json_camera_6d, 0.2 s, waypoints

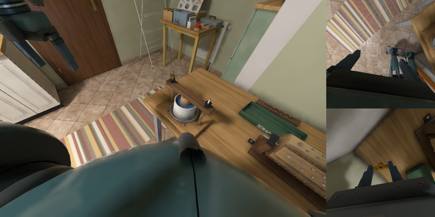R 770 136 316, 0 62 79, -98 17 -13, 43. L -328 -137 333, 0 62 79, 98 15 -12, 110. Base. Camera 478, 0 -62 -79
{"right": {"position": [0.770, 0.136, 0.316], "rotation": [0.211, 0.769, -0.603, -0.977, 0.168, -0.128], "gripper": 0.043}, "left": {"position": [-0.328, -0.137, 0.333], "rotation": [0.189, -0.771, 0.608, 0.982, 0.148, -0.117], "gripper": 0.110}, "base": [0.000, 0.000, 0.000]}

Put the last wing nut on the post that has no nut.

{"right": {"position": [0.755, 0.098, 0.285], "rotation": [0.249, 0.757, -0.605, -0.969, 0.196, -0.153], "gripper": 0.038}, "left": {"position": [-0.328, -0.137, 0.333], "rotation": [0.189, -0.771, 0.608, 0.982, 0.148, -0.117], "gripper": 0.110}, "base": [0.000, 0.000, 0.000]}
